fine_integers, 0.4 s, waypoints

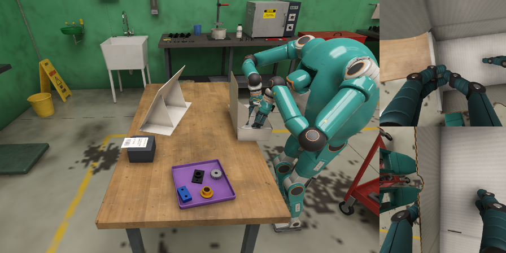R 293 -41 835, -21 18 -96, 98 3 -21, 85, tips 0 -29 148, 12 74 147, -12 73 146. L 361 103 886, 25 -5 -97, -22 -98 -1, 0, tips 0 9 144, 12 -2 146, -12 3 141. Base. Camera 710 1049 1495, -1 -84 -54, -100 2 -2
29309,-4082,83513,-20154,-20282,283,8530,0,-2873,14845,1152,7431,14657,-1151,7302,14585,36135,10330,88587,30742,-3372,4004,0,0,863,14412,1152,-153,14592,-1151,269,14064,0,0,0

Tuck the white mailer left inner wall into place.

29184,-4085,82088,-19630,-19900,1080,8626,0,-2962,14911,1151,7506,14675,-1151,7435,14612,36264,10543,86845,30724,-3355,3913,3,0,821,14356,1152,-221,14574,-1152,-731,14564,3,-8,-2
